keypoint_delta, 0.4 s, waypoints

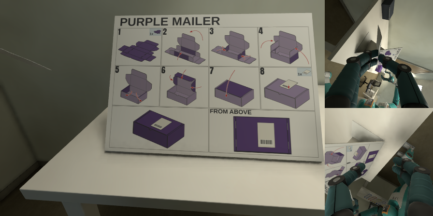R 326 -2 168, -36 92 19, 40 33 -86, 63, tips 0 -40 145, 12 40 147, -12 40 146. L -304 -13 221, 70 40 59, 19 -90 39, 0, tips 0 6 146, 12 -6 147, -12 -9 146. Base. Head 0 24. Camera 201, 0 41 91, 100 0 0

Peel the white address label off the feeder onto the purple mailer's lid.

R500500500t500500500i500500500m500500500 L500500500t500489495i500509496m500506497 B498493501
